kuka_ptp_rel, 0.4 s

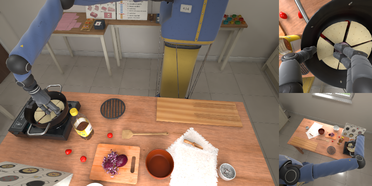R joints 102 62 -126 63 -66 24 -159, 785 -772 162, 5 14 -99, -30 -94 -15, 53, tips 0 -39 176, 15 36 178, -15 36 178. Torso joints 907. Base. Camera 1222 -150 970, -63 -13 -77, -17 98 -3

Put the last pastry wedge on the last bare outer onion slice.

PTP_REL {A1 -0.05, A2 -0.03, A3 0.01, A4 -0.03, A5 0.05, A6 0.01, A7 0.01}
GRIP(63.0)
SET_thumb({thumb_x 0.0, thumb_y -7.9, thumb_z 0.7})
SET_index({index_x 0.0, index_y 6.7, index_z 0.4})
SET_middle({middle_x 0.0, middle_y 5.6, middle_z -0.2})
